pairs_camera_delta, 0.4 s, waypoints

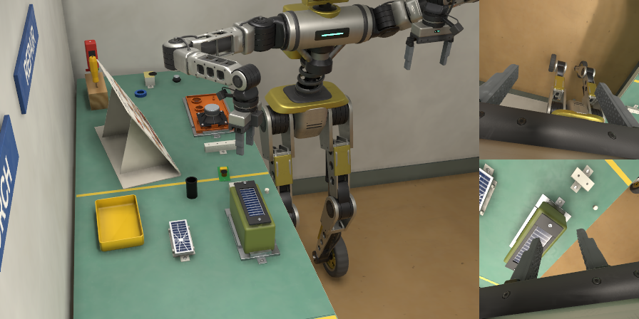R 15 -39 1655, -1 84 54, 45 -48 75, 50. L 549 -286 1745, -1 84 55, -95 15 -25, 110. Base. Camera 1090, 1 -84 -54

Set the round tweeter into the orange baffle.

R: position x=-1 y=-2 z=+1 rotation rx=-0.2 ry=+0.0 rz=-0.1 | L: position x=-1 y=-2 z=+2 rotation rx=-0.2 ry=+0.0 rz=-0.1 | base forward=-2 left=+0 turn_left=-2.0
